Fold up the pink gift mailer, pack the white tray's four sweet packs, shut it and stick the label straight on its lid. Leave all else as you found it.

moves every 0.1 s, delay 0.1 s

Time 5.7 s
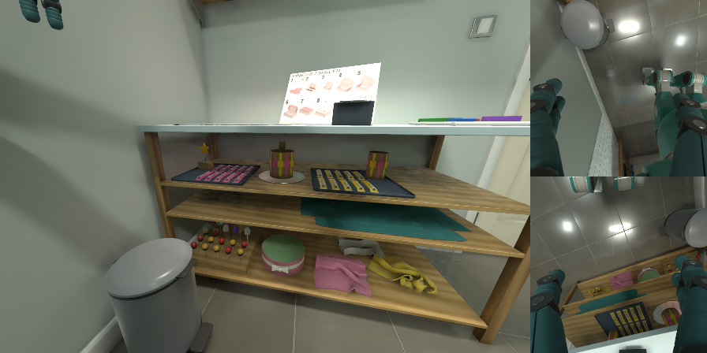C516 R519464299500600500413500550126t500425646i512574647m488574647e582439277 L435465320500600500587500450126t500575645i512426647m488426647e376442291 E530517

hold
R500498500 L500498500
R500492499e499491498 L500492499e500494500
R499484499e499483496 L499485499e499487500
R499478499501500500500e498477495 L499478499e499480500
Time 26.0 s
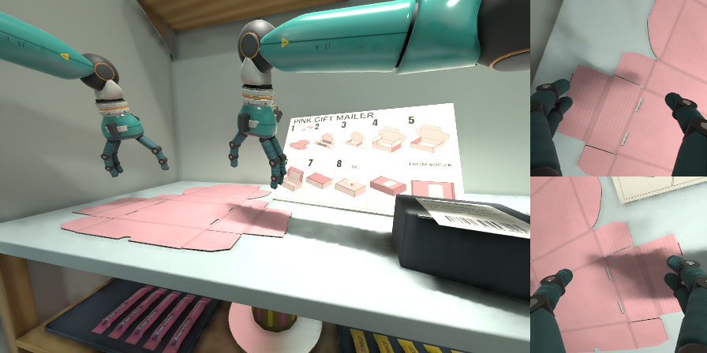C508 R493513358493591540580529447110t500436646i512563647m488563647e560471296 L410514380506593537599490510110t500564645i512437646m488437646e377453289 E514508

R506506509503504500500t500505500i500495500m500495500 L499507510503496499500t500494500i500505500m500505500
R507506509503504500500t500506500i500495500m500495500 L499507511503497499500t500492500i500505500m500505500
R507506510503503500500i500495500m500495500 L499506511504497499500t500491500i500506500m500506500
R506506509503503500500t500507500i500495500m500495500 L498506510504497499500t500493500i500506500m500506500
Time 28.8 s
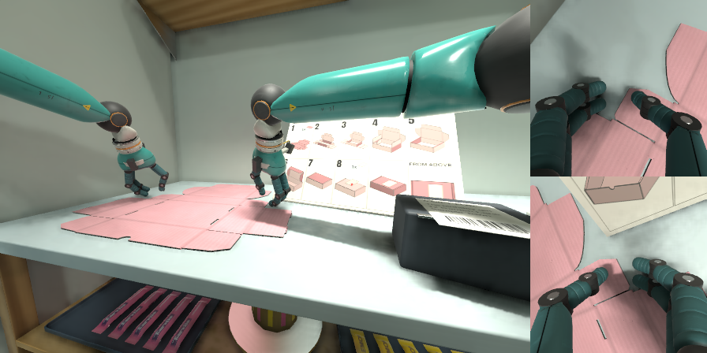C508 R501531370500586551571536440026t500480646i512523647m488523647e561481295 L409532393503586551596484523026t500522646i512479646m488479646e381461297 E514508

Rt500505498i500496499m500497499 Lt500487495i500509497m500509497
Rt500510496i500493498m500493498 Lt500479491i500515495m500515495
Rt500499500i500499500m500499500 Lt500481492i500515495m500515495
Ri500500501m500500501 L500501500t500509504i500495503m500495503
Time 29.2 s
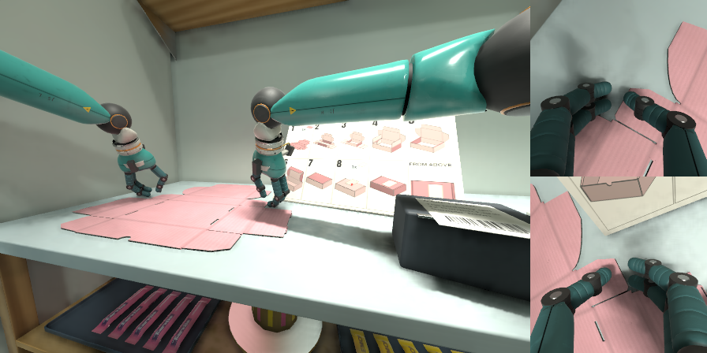C508 R501532370500586551571536440016t500485644i512518646m488518646e561481295 L409532393503586551596484523006t500510642i512487644m488487644e381461297 E514508

R500501500 L500502500i500490504m500490504
R500502500 L500503500
R500503500 L500503500
R500504500 L499504499m500494502
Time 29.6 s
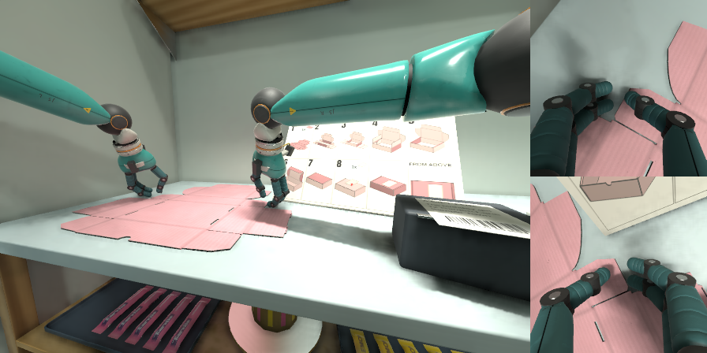C508 R501532370500586551571536440020t500481645i512518647m488517646e561481295 L409533393503586551596483522016t500518645i512483646m488486645e381461297 E514508

L499505499m500493502
Rm500502501
R499503501 Lm500491503
R499504500m500503502 L500504499
R497503498m500504502 L501504497m500490504
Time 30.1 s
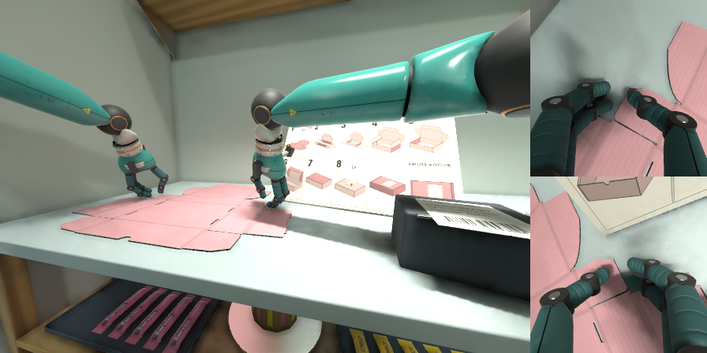C508 R501532370500586551571536440019t500481645i512518647m488516645e561482295 L409533394503586551596483522018t500519646i512482646m488486645e381461297 E514508

R495502497m500505502 L503504494m500489504
R494502496 L503504492m500489504
R495502495m500507502 L503504491
Lm500490503
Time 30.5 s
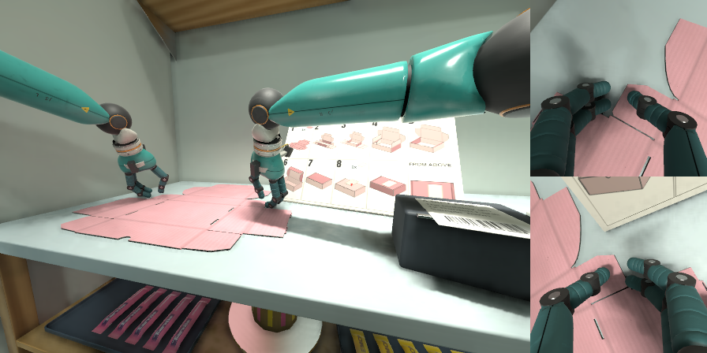C508 R499532368500586552571536440019t500481645i512518647m488515646e560482295 L410532392503586552596483522019t500519646i512482646m488483646e380460296 E514508

R498503499m500507503
Rm500508503
Lm500492502
Rm500508503 B499500500
Rm500509503 B490500500
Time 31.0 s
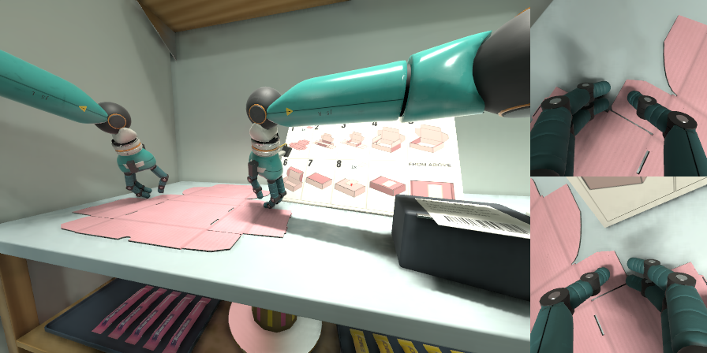C508 R499532368500586552571536440019t500481645i512518647m488516646e560482295 L411532391503586552596483522020t500519646i512482646m488481647e380460295 E514508

B475500501
Rm500511503 B460500501
Lm500491503 B452500501
Rm500513503 B452499501
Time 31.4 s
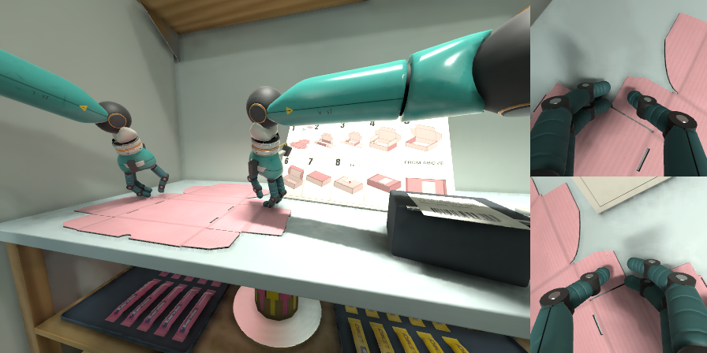C508 R499532368499586551571536440019t500481645i512518647m488515646e559482292 L411532391503586551596483522020t500519646i512482646m488482646e379460293 E514508

B460499501
R501504501 L500506500 B475500500
hold
Lm500495502
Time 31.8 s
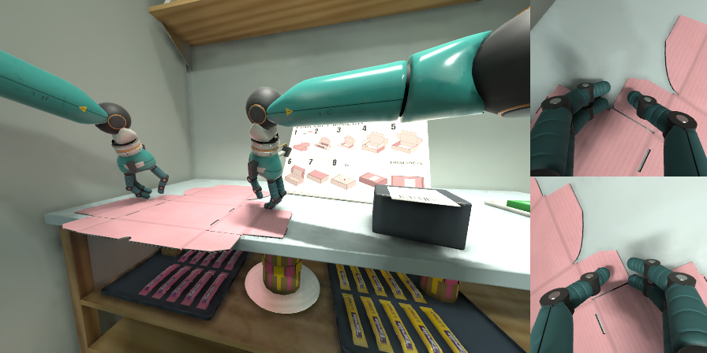C507 R499532368500585552571537440021t500481645i512518647m488520647e560482296 L411532391503585552596483522021t500519646i512482646m488480647e380460296 E514508

Lm500495502
hold
Rm500507503 Lm500495502
hold
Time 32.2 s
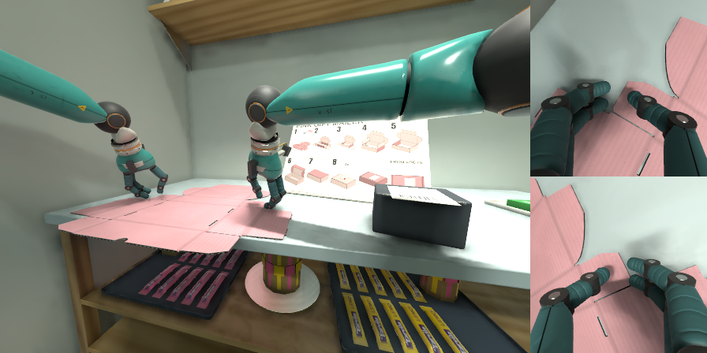C508 R499532367499586551571536440021t500481645i512518647m488520646e560481295 L410532390503586551596484523021t500519646i512482646m488480647e380460295 E514508

Rm500506503 Lm500496502
hold
Rm500506503
Lm500497502
R503501499 L503502499
R510502492m500506502 L510502492
R517503486 L517503485m500498501
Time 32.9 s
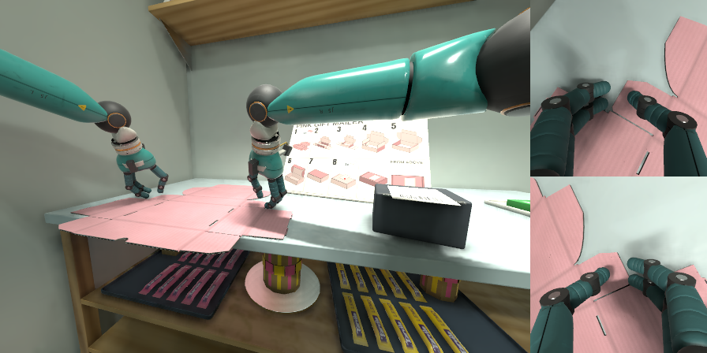C508 R500532366499586551571536440021t500481645i512518647m488519648e563481295 L412532389503586551596484523021t500519646i512482646m488479648e380459294 E514508

R520503483500499500500m500505501 L520504481m500499500
R520502483 L521503480500499500500m500500499
R520503484 L521503480m500501500
R520503484 L521503481m500501500
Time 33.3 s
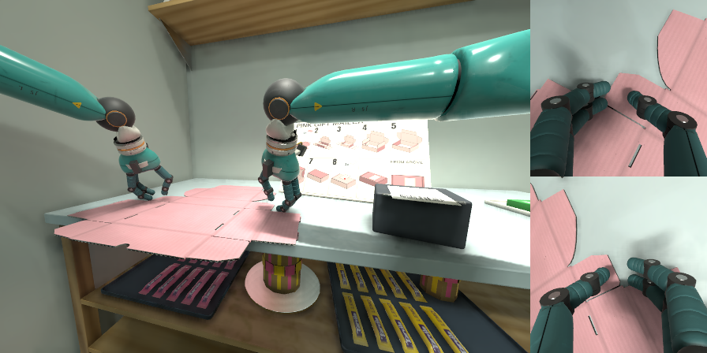C508 R508532359499586552572537441020t500481645i512518647m488518647e574482293 L420532381502586551596484523021t500519646i512482646m488479647e378458293 E514508

R520502483 L520502482m500501500
R517502485 L517502484m500502500
R510502492 L510502491
Lm500502500
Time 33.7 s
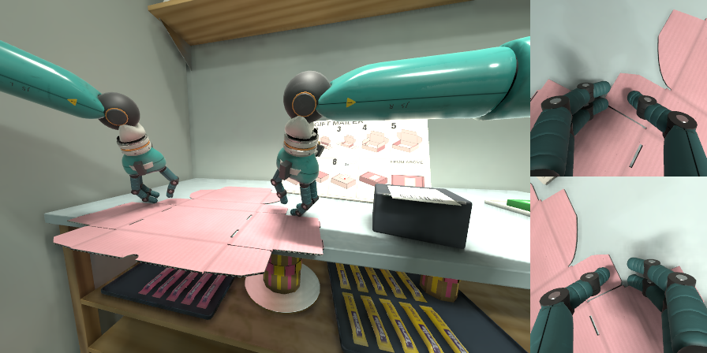C508 R515532353499586552572537441020t500481645i512518647m488518647e582482290 L426532375502586551596484523020t500519646i512482646m488481647e378458292 E514508

Rm500506501
hold
R500496500t500497500i500503500m500509501 L503496500t500503500i500497500m500498500
R499481499 L507482501
R495471495500502501500t500495500i500505500m500508500 L511473504497496498500t500505500i500494500m500495500
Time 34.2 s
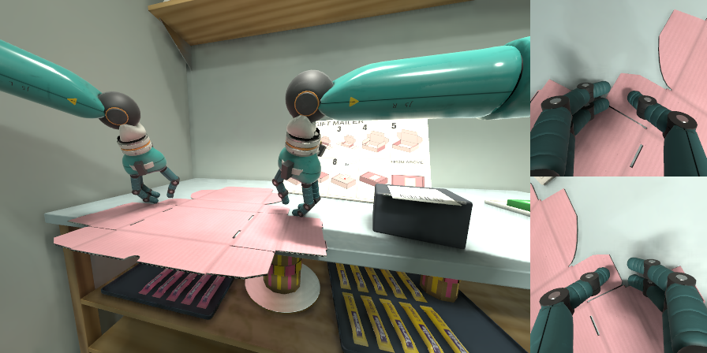C508 R515530353499586551572536440025t500479645i512519647m488523648e582481290 L427531374502586551596484523022t500521646i512481646m488481647e378457292 E514508

R486478484499510504500m500501499 L516477508491486493500
R477491474499517507500t500495500i500505500m500500499 L520488511485477490500t500505500i500494500m500494500
R472499468498520508500i500504500 L522496512483474489500t500504500
R471502465498521508500t500495500i500506500m500503500 L522500513483474489500t500505500i500495500m500495500e533503531
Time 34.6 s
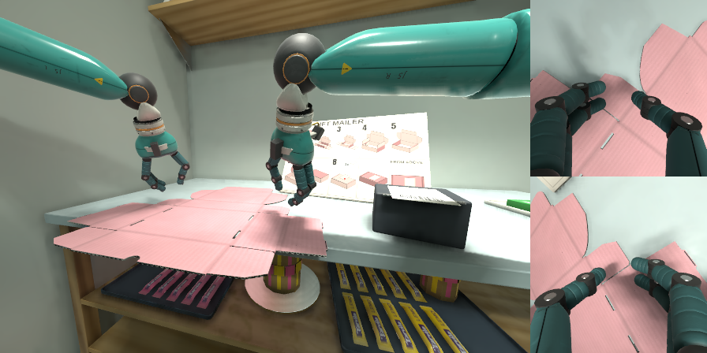C508 R509523347501586551561540431033t500475645i512523647m488526647e579479292 L433523377501592540588480543031t500525646i512476647m488476647e384457298 E514508

R471503464498521508500t500496500 L521502513483474489500t500504500i500496500m500496500
R471503464498521508500t500494500i500506500m500505500e471504505 L521502512483474489500t500505500i500495500m500495500
R471504464498521508500e471491505 L520503512483474489500t500505500i500496500m500496500
R471503464498521508500t500494500i500505500m500505500e471479505 L519504512484473489500t500505500i500495500m500495500
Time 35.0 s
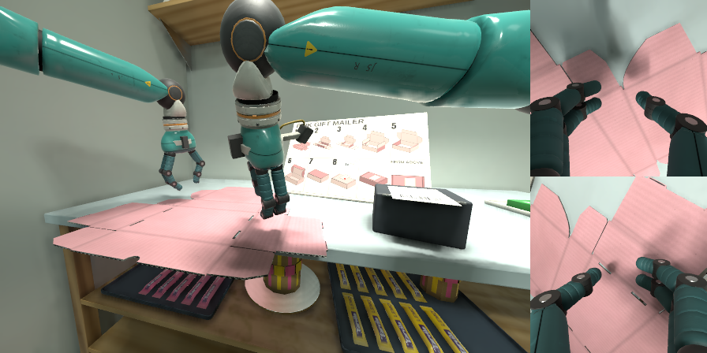C508 R495524329506588547528544414044t500469645i512530647m488530647e564480295 L444523382507599513557485581044t500531646i512470647m488470647e401461313 E514508

R471503465498521508500t500496500i500504500m500504500e469474504 L518506511484473489500t500505500i500495500m500495500
R472504465498521509500t500495500i500506500m500506500e469479502 L516510509486478491500t500505500i500494500m500494500
R473504468498521509500e469486499 L514512507492488495500t500505500i500495500
R476507472498518508500t500494500i500506500m500506500e472492498 L512515504497496498500t500505500i500495500m500495500
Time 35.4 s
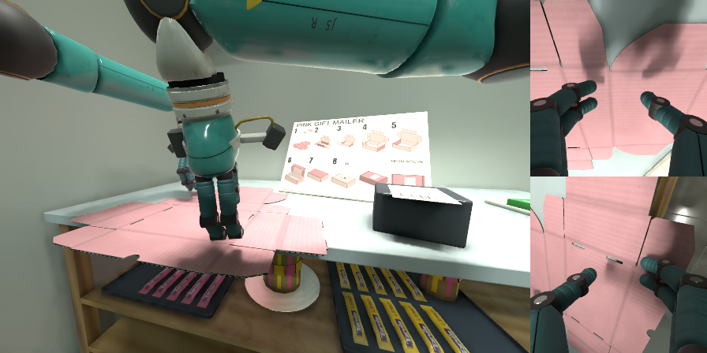C508 R483525314509590543495543410055t500464645i512535647m488535647e551471296 L451526387519598496525499597055t500537646i512465647m488465647e414466320 E514508

R481513481498512505500t500496500e478501498 L510518502t500505500i500495500m500495500
R487521489t500494500i500505500m500506500e484510498 L507518501
R491523497i500504500 L504508501501500500500
R494522500500501501500
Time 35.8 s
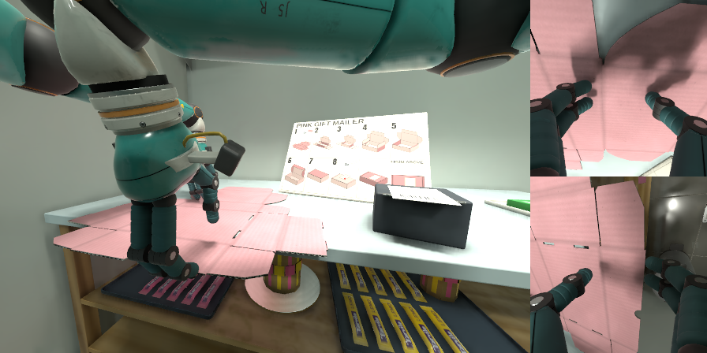C508 R476532307510591540480541411066t500458645i512541647m488541647e543474295 L455533387520598495524501597065t500542646i512459646m488460647e417469321 E514508

R497513500 L500502500
R499503501500500500500
hold
R500500500
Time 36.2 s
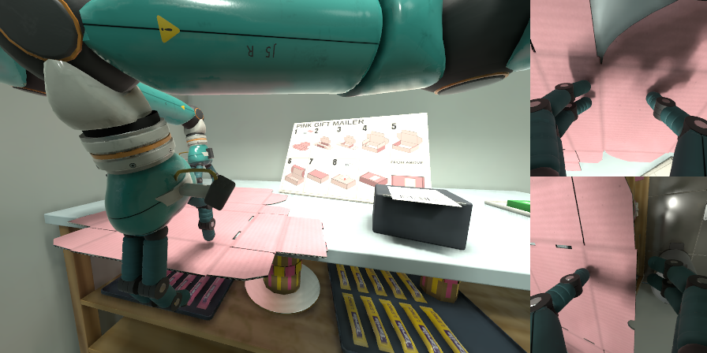C508 R474537307510591539479541411070t500456645i512543647m488543647e542476295 L456533387520598495523500597066t500542646i512459646m488459647e417470321 E514508

L500503500
L500506500i500499501
L500508500
L500511500
hold
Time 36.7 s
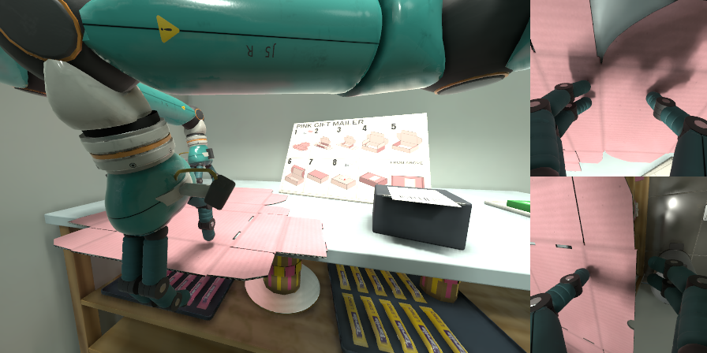C508 R474537307509591539479541411070t500456645i512543647m488543647e542476295 L456533387520598494524501597066t500542646i512459646m488459647e418470321 E514508

L500511500
Li500498502
hold
hold
R503501511 L500512500i500498503
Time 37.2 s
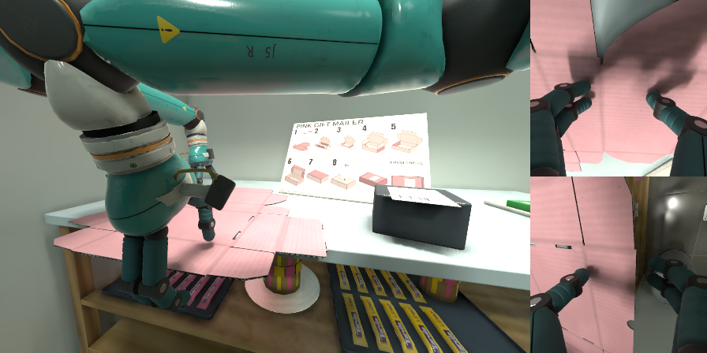C508 R474537307509591539479541411070t500456645i512543647m488543647e542476295 L456533387520598494523501597065t500542646i512460645m488459647e418470321 E514508

R506499520 L500513500i500497503
R506490519501500501500
R504477512503499501500 L500514501
R502465508504498501500
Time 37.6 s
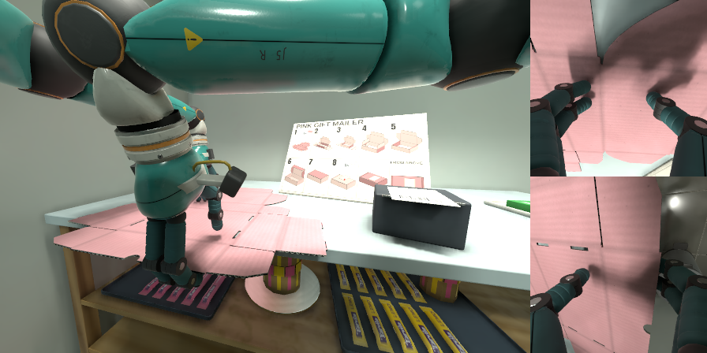C508 R476532314508591541479542412070t500456645i512543647m488544647e546474296 L456533388520598494524502597065t500542646i512460646m488459647e419470321 E514508

R502458508505499502500
R502456510505499502500 Li500496504
R503456512505498502500
R503457516505498502500m500498499
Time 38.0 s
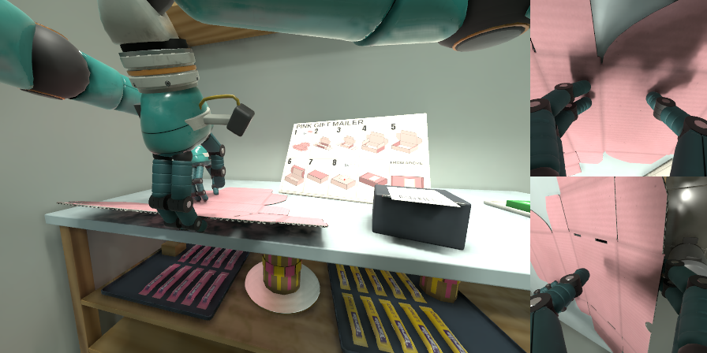C508 R477513317505587548480548415071t500456645i512544647m488544647e549463296 L456533388520598493523502597065t500542646i512460646m488459647e419470322 E514508

R504459519505498502500i500499499
R505461523505498502500
R506463526505498502500i500498499 Li500495503
R507466528506498502500m500498500
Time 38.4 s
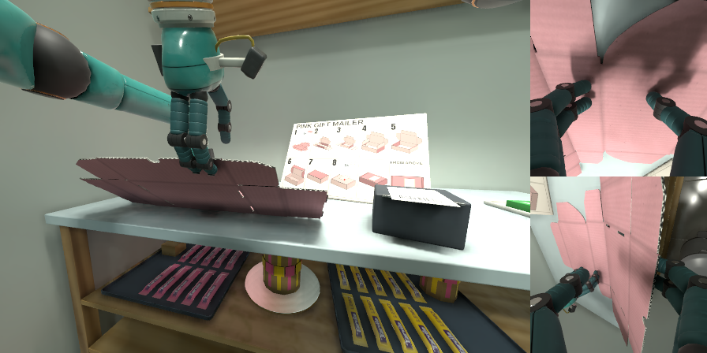C507 R479498325501584554481553418071t500456645i512544646m488544646e552457295 L456533388519598493523502597065t500542646i512460647m488459647e419470322 E514508

R507470529506498502500
R507473532505498502500 Li500494502
R507477532504498502500i500498500
R505487521503499501500
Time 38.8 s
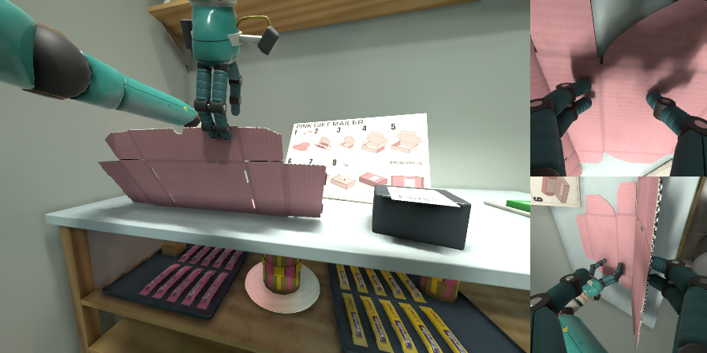C508 R483484339497579561482559422070t500456645i512544646m488543646e557451293 L456533388519598493524502597065t500542646i512460647m488459647e419470322 E514508

Ri500498501 Li500494502
hold
Rm500499501 Li500494502
R500501502m500500501
